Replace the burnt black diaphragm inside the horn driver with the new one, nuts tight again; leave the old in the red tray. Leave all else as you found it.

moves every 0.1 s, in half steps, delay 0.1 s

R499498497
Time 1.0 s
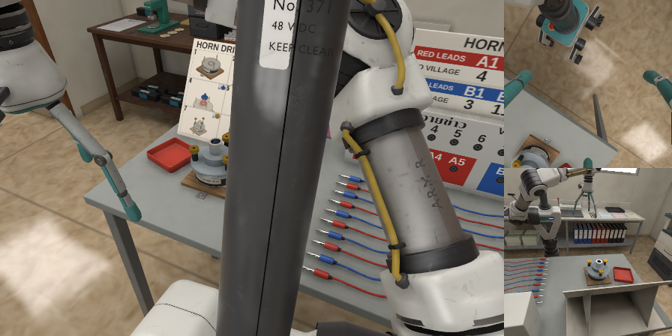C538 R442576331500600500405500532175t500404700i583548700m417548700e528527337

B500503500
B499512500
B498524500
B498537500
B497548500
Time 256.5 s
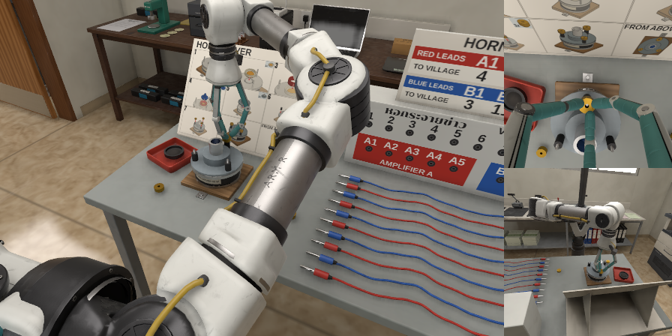C538 R486615435500600500545500411012t500487700i511506700m493508699e530551358

R495506501501588498500
R496506500500548500500m490495503
Rm489496503
hold
Rm488497503
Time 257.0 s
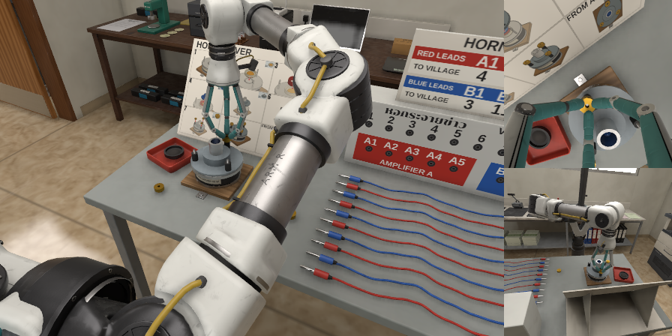C538 R485615434500600500499500400011t500487700i511506700m491505699e530550358

R496504502t500498500i502501500m486499503
R496500502t500491500i507504500m480502503
R496496502t500488500i509505500m475505503
R496494500t500493500m476506502
R497494498m502505499
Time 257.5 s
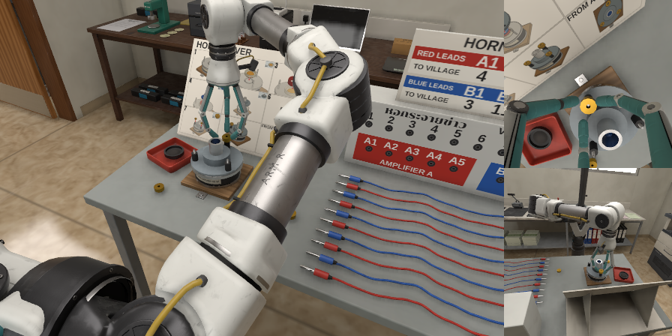C538 R485614435500600500498500400042t500476700i520511700m466510701e530550358

R498500496m511502498
R498512499m512501498
R498518499
R498518499
R497512498
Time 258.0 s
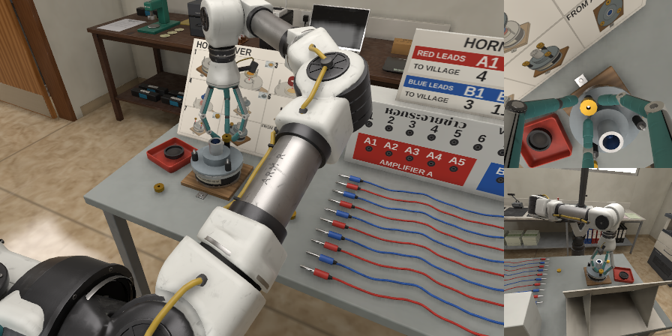C538 R485617435500600500498500400034t500477700i520511700m479512699e531551358

hold
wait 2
Rt500503500i497499500m502499500
Rt500506500i495497500m507496500
Rm508495500
Rt500506500i495497500m504497500
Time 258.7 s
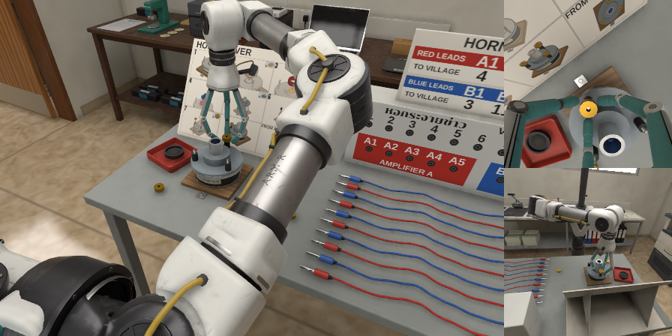C538 R485618435500600500498500400025t500481700i517510700m484510699e531551358

Rt500502499i498499499
R498498499t500508497i489494496m510494496
Rt500515494i480488492m519489492
Rt500519493i475485489m524486489
R498498499501502498500
R497496498501514498500i477485490
R497496498500528500500i478485490
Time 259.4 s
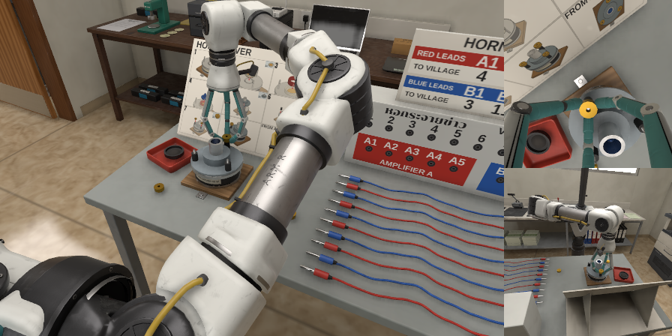C538 R485618435500600500496500400019t500485698i514509699m487508699e531551358

R498496499500540500500
R498496499500544500500e496494500
R498496499500546500500i476487490m520484491
R499496497500546500500i475489490
R499498497500546500500m518482491
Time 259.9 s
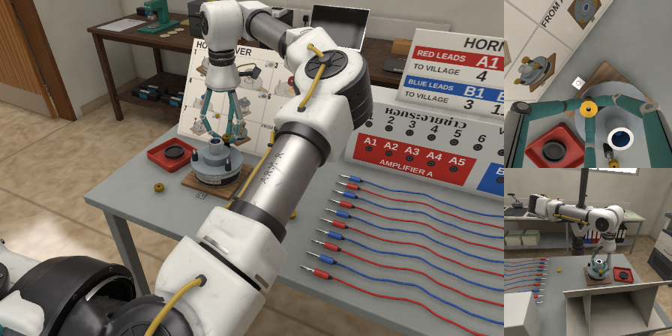C538 R485618435500600500465500406019t500485699i516507699m489510699e530550357

R499496497500544500500
R499496497500534500500
R499496497500526500500i474490490m518482491
R499496497501518498500
R499496497501516498500i473491490m517480491
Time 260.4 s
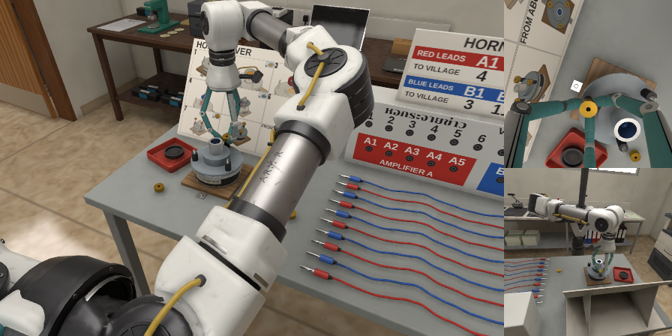C538 R485618435500600500444500417019t500485699i515507699m489510699e530549357

R499496497500516500500
R499496497500516500500
R498498499500498500500
hold
Rt500517494m518479490
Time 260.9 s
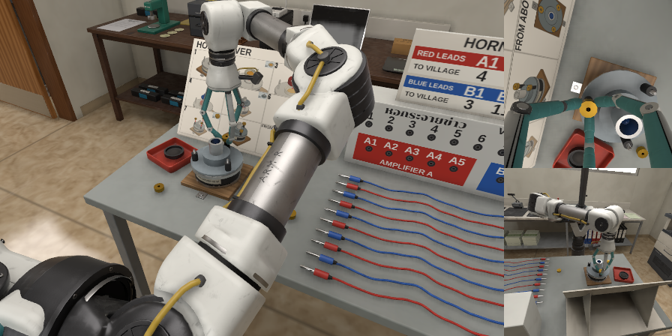C538 R485618435500600500440500420019t500485699i515508699m488509699e530549357

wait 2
Rt500512496i481493493m513487493
Rt500504499i494498498m504496498
Rt500499500i501500500m499500500
Rt500499500i501501500m499500500
Rt500498500i501501500m498500500
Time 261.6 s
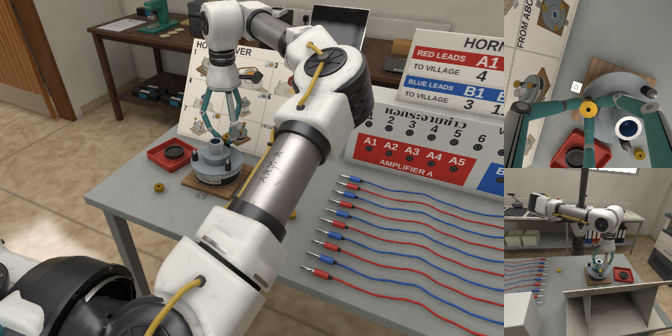C538 R485618435500600500441500419022t500483699i517508699m486510699e530549357

Rt500498500i501501500m498500500
Rt500495500i503502500m495502500
Ri503502500m495501500
hold
hold
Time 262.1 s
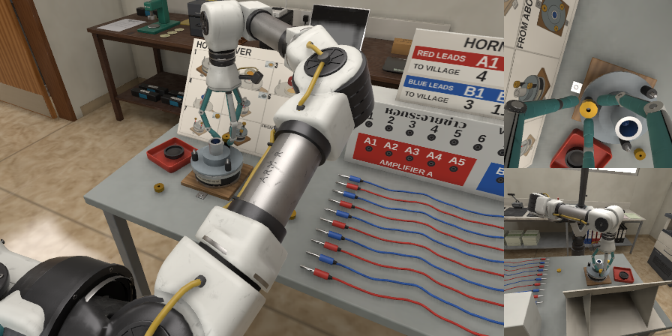C538 R485618435500600500441500419033t500477699i520511700m480512699e530549357

R497492498
R497478498t500499501
R497456498500496500500
R495430497500482500500
R486418489500464500500
R454434471500436500500
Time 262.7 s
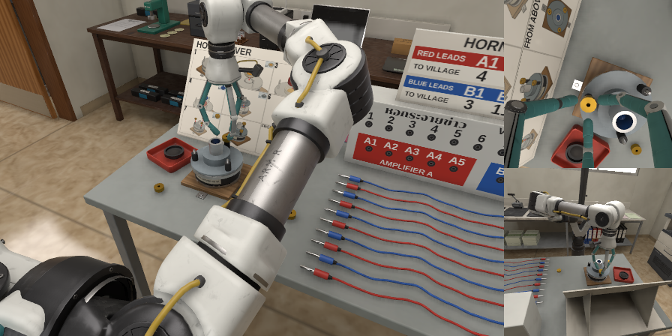C538 R485610435500600500445500416034t500476700i520511700m480512699e528546357

R421464449501414498500
R397492435499400497500
R390506431499398497500e485500510
R390514431498398499500e484502511
R392522432499398502500
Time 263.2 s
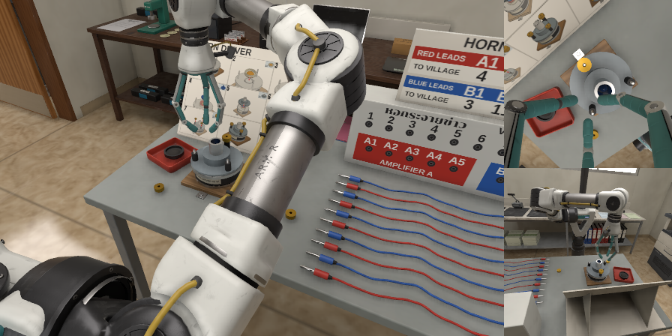C538 R465605422501600501515501401034t500476700i520511700m480512699e525543357

R395534434499396502500
R400548437497396501500
R412568444498396499500
R430584454498400499500
R454596471499410502500
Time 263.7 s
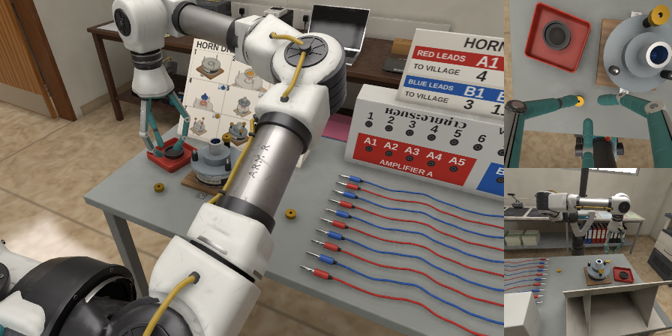C538 R447615411501600500575499434034t500476700i520511700m480512699e520549363

R477596484499426502500e506556522
R491584495499454502500e510550515
R498566496500478500500
R497538498
hold
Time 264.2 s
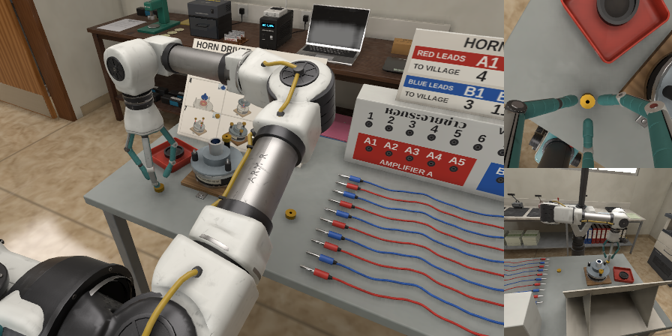C538 R443633408501600500595499470034t500476700i520511700m480512699e521559367

hold
hold
R498508499
R497516501
R498522499
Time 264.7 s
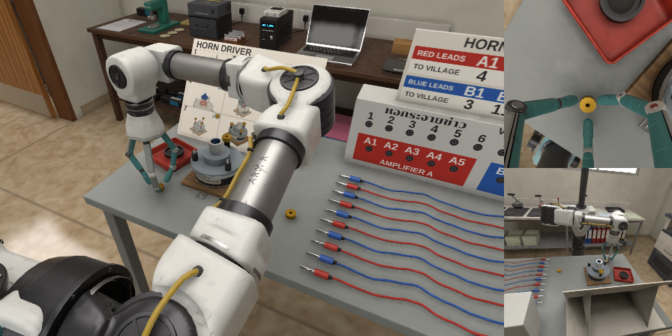C538 R443636408500600500595500470034t500476700i520511700m480512699e521560367

R497522501
R497514498
hold
R497500498
hold
hold
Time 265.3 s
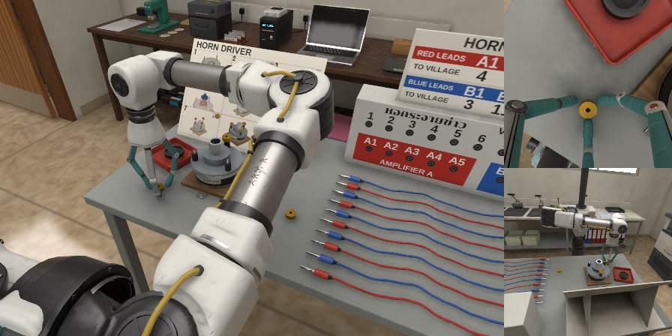C538 R443639408500600500595500470034t500476700i520511700m480512699e521561368

hold
Rt500504500i497499500m502499500
Rt500506500i495498500m507496500
Rt500506500m504498500
Rt500506500i496497500m504498500
Rt500502500i499499500m501500500
Rt500507497i491495497m508495497
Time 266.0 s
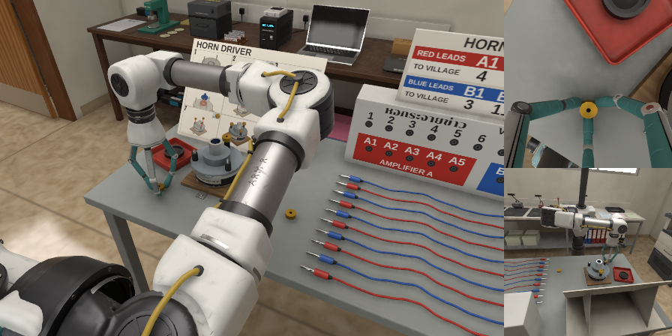C538 R442639408500600500595500470023t500483700i516509700m485509699e521561367

Rt500513495i484490493m516490494
Rt500516494i479488491m521487492
Rm520488492
Rm520490492
R498494499500498500500t500512496i483489493m517492494
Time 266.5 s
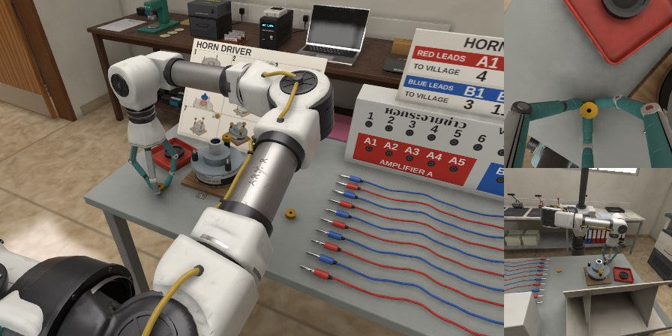C538 R443639408500600500595500470019t500485699i514509699m486507699e521561368

R498478499500494500500t500509497i486491494m514494495
R498458499500486500500
R502436501500476500500
R505424503500466500500
R514418508500460500500
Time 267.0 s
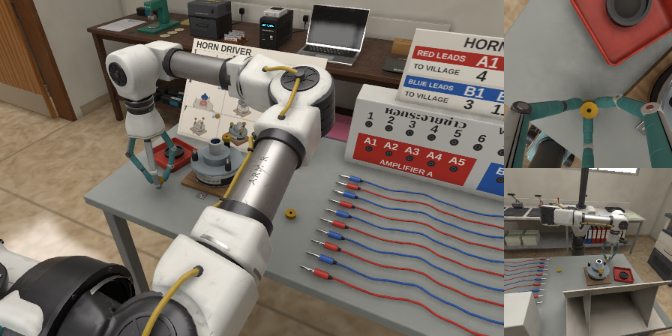C538 R443629409500600500599500485020t500484699i515509699m487508699e522558366

R521420512500456500500
R531426518500456500500
R542434523500456500500
R553446529500456500500e518488485
R560456533501456498500
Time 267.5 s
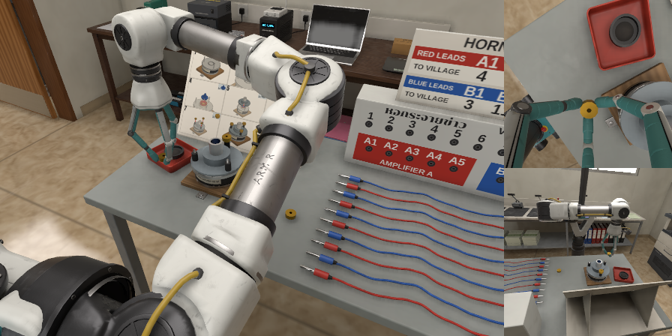C538 R451615413500600500599500515020t500484699i515509699m487508699e524554363

R564468538501456498500
R565480536501458498500
R557498533500462500500
R543510525501468498500
R524512514501478498500
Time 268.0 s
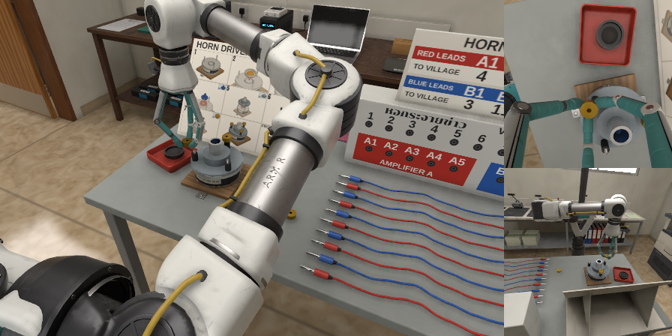C538 R464612420500600500590500544020t500484699i515509699m487508699e529555361

R509506505m514494495
hold
hold
hold
R497500498
R498504496
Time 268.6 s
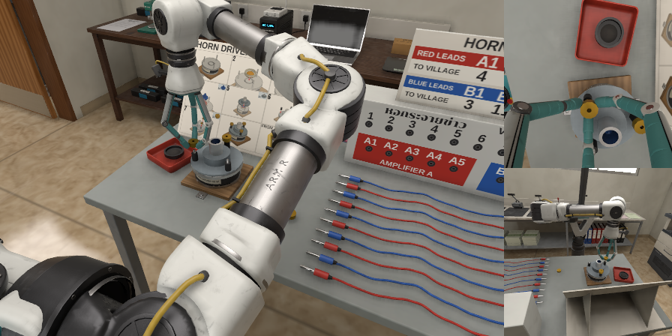C538 R465613421500600501588499548020t500485699i515509699m487508699e530556361

R498506496
R498506496
R497506498
R497508498t500509498i484492495m515494495
R498512499
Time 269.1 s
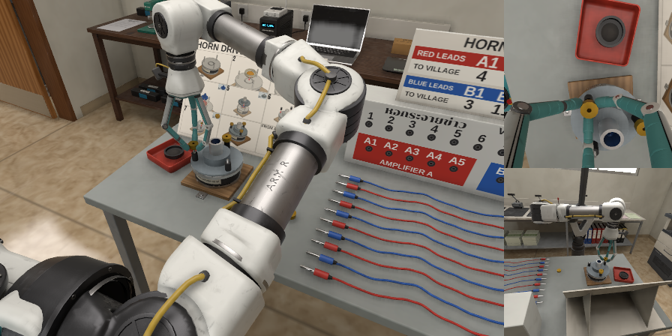C538 R465615421500600501588499548020t500485699i515509699m487508699e530557361

R498514499500508500500
R498510499500546500500
R497504498500590500500
R496500500500624500500e498486496
R496498500500630500500
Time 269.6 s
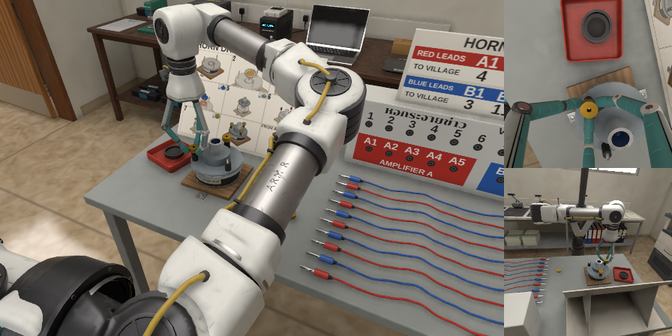C538 R465617421500600500600500508020t500484699i516508699m488509699e530557361

R498498499500594500500i482493494
R498498499502550501500
Rt500510497i481493493m514491494
hold
Ri480493493m515491494
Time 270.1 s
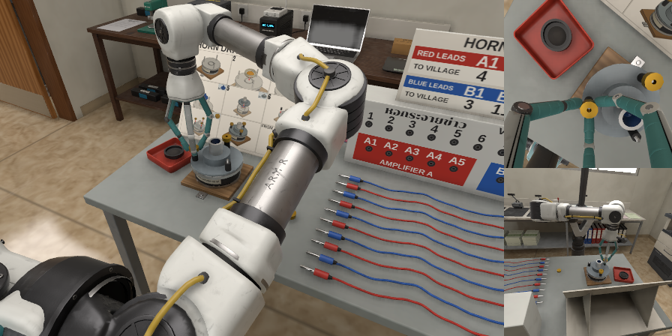C538 R465617421500600501594500467020t500484699i515508699m487509699e530555360

Rt500508498i485495495m512493496
Rt500503499i495498499m504498499
Rt500499500i501500500m500501500
Rt500499500i501500500m499501500
Rt500498500i502501500m499501500
Rt500498500i502501500m498501500
Rt500497500i503502500m497502500
Rt500497500i502501500
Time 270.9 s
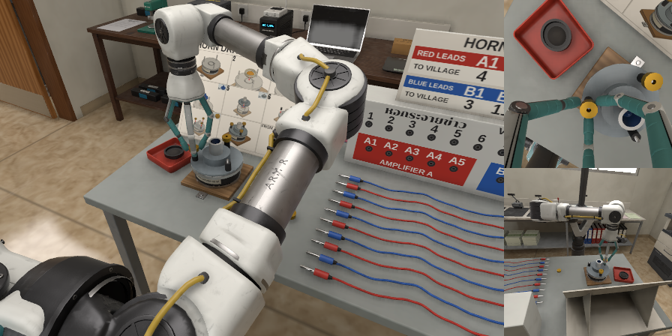C538 R465617421500600501594500467029t500480700i519510700m483511699e530555360

Rm498501500
hold
Rm499500500
R498488499498500499500
R498476499
R498466499m499500500
R498466499
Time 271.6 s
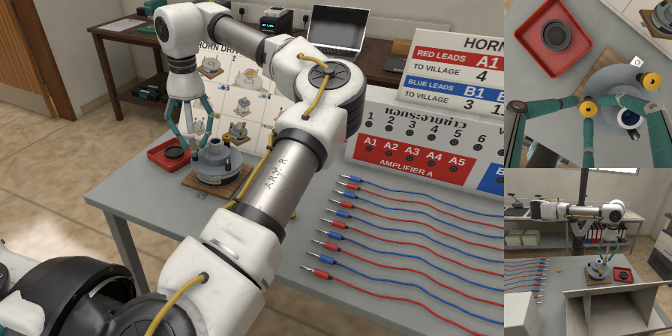C538 R465615421500600500594500467031t500478700i520511700m481511699e529554360

R498476499
hold
hold
hold
R497498498500456500500t500503500i497499500m502499500
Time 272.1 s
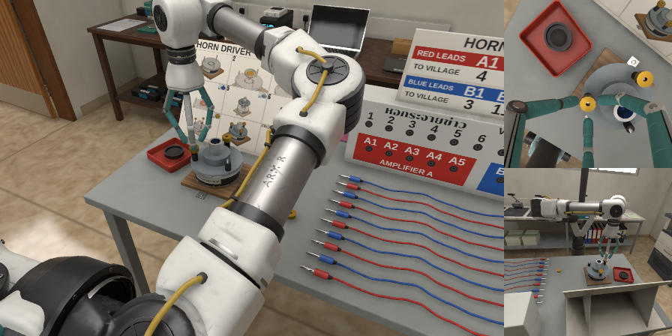C538 R466612421500600500594500467032t500478700i520511700m481511699e529553360

R497500498500412500500t500505500i495498500m507496500
R497500498500376500500t500505500i495498500m504497500e503520506
R498502499500366500500t500505500i495497500m504497500
R498500499500364500500t500501500i498499500m501499500
R498500499500364500500t500501499i498499499m502499499
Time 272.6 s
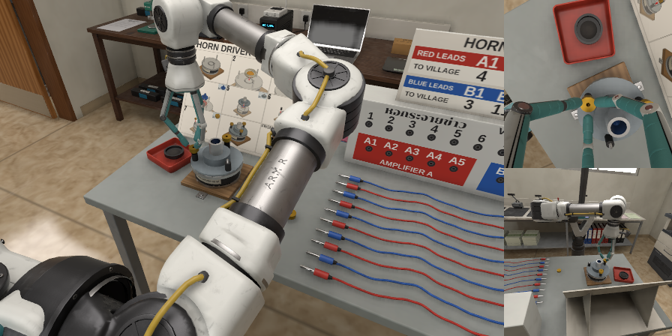C538 R465612421500600500593500536018t500485700i513508700m486508699e529556361

R497502501500366500500t500502500i498499500m501499500
R497500498500366500500t500502500i498499500e500518507
R497500498501366498500i499499500m501500500
R497500498501364498500m501500500
R498500499500364500500t500501500i498499500
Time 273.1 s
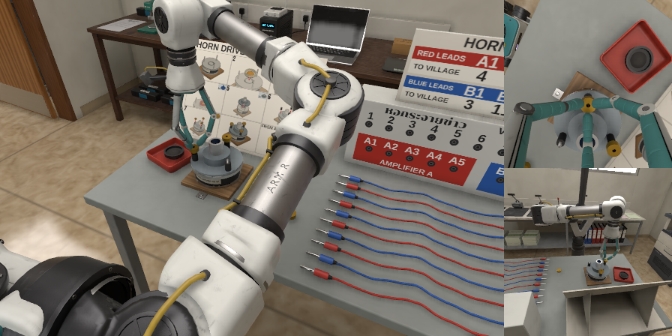C538 R465613421500600500520500598014t500487699i511506699m488507699e530560362

R498502499498372499500
R498506499498410499500m501499500
R497512498500460500500i501501500
R497510498500532500500e504500498
R497508498500588500500
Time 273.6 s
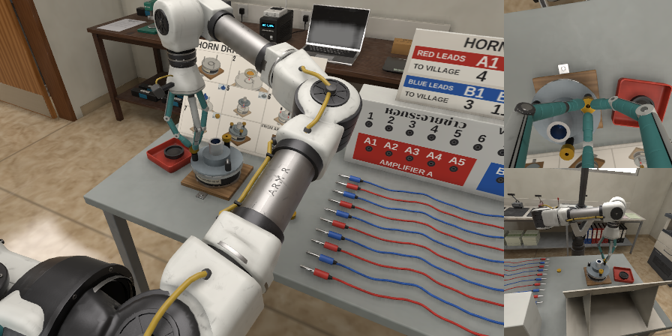C538 R465614421500600500454500589012t500488699i509505699m488506699e530562363

R498506499500626500500i503501501
R498506499500638500500i503502502
R498506499500642500500t500499500i504502502
R498506499498644499500i504503502e500488496
R498506499498644499500t500499501m501498501
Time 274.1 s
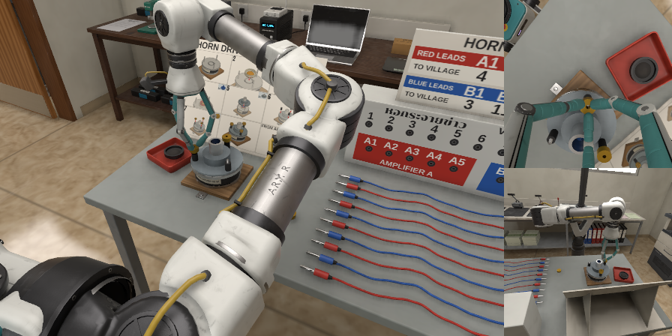C538 R465614421500600501541500591011t500488699i509505698m489508699e530559362

R498506499498644499500t500499501i504503503
R498506499500644500500i504504503
R498506499500644500500i504504503m500497500
R498506499500644500500i504505503e502486492
R498506499500642500500
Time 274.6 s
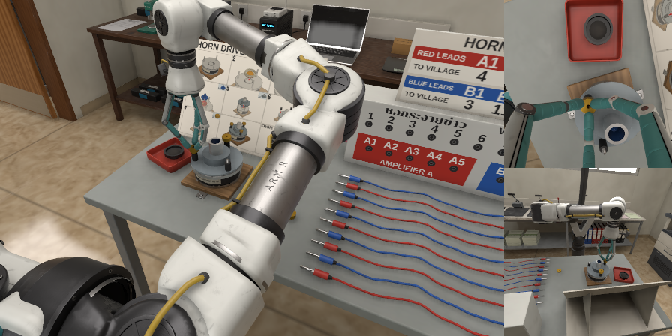C538 R465614421500600500600500500012t500487700i510505699m490507700e529556361

R498506499500642500500i505505503m499497500
R498506499500644500500i505505503
R498508499500644500500i504506503e498480492
R499508497500644500500
R499508497500644500500m501500499
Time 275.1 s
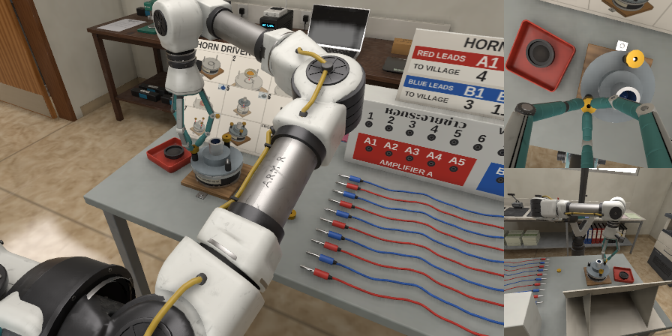C538 R465614421500600501559501419012t500487700i511505699m488505700e529550359

R499508497499644502500
R499508497499644502500i504507503m500501500
R499508497499642502500i505508503m501501500
R498508499500642500500m500501500
R497506498500644500500i505509503e490472489
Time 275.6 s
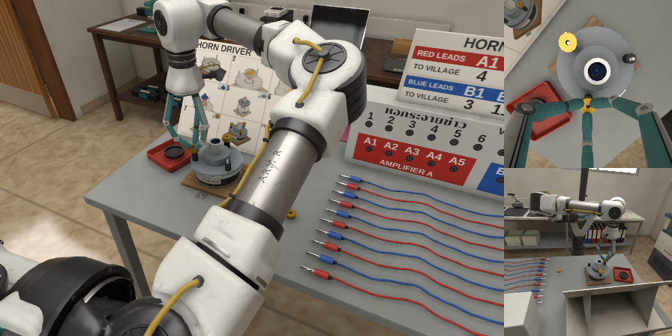C538 R465614421500600501460501409012t500487700i510504699m489506700e528546357

R497506498500644500500i506509503
R497506498499644502500i506510503
R497506498499642502500
R497506498499642502500
R497506498500644500500i506510504e484472491
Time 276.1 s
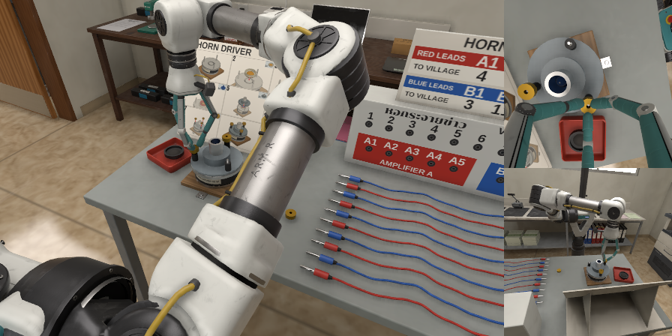C538 R466614421500600500401500489012t500487700i510505699m489506699e525540355

R495506497500636500500i506510504
R497506498500598500500i507510504
R496506500500552500500i507510504
R496506500
Ri508510504m501500500
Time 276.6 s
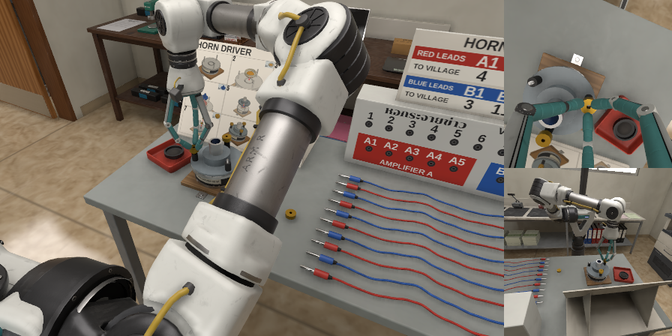C538 R466614421500600500419500558013t500487700i510506699m488507699e523535353

hold
hold
R496500500
R496494500500494500500i509511505
R496492500500456500500
R496494500500410500500i501500500
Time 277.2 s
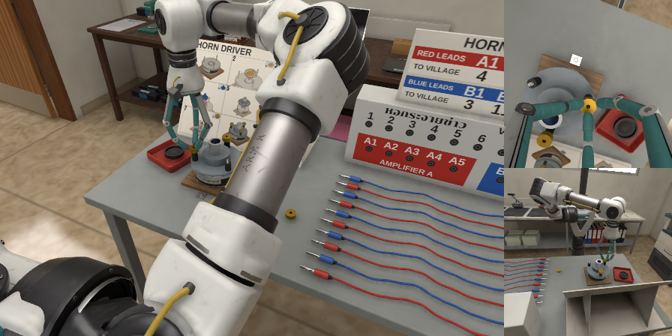C538 R465614421500600500415500553021t500487700i518516704m489507700e523535353

R498494499500376500500i494492497
R498498499501364498500i494491497e514534515
R499498497501360498500i496494498
R497498498500360500500
R499498497500360500500e512530512
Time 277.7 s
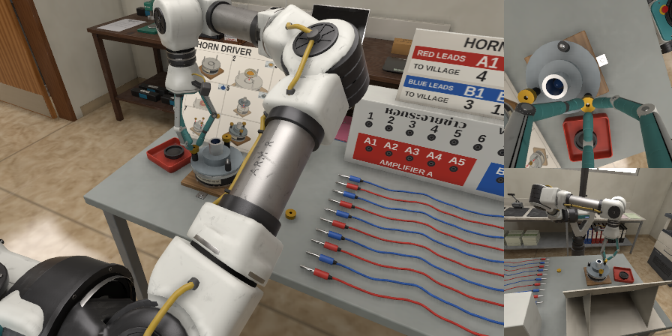C538 R465613421500600500408500460014t500487700i512507700m489507700e526542355

R498500499500360500500
R498498499500360500500
R497498498501360498500
R497500501500360500500
R498500499500360500500e505526512
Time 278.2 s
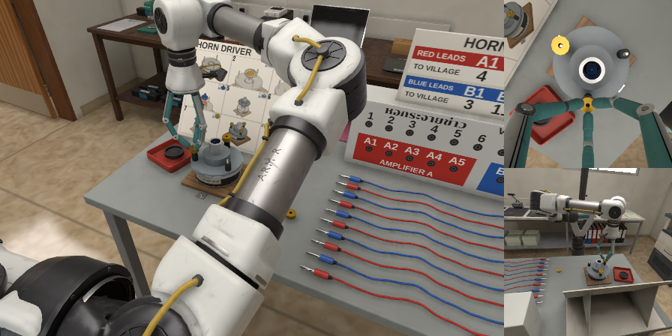C538 R465613421500600500488500401014t500487700i512506700m489507700e528548358

R497498498500360500500
R497498498501360498500
R497498498501358498500
R498498499500358500500
R498498499500360500500
